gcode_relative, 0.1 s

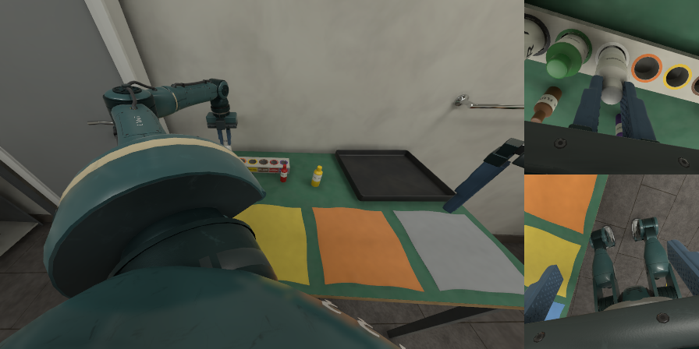R 352 15 349, 0 0 -100, 0 -100 0, 110. L 258 712 136, -1 0 -100, 87 -49 0, 20. Base. Head 60 41. Camera 71 73 520, 37 65 -66, 87 -50 0

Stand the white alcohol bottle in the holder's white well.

T2 G91 G1 X-0.8 Y0.5 Z-1.1 A0.0 B0.0 C0.0 S0.0
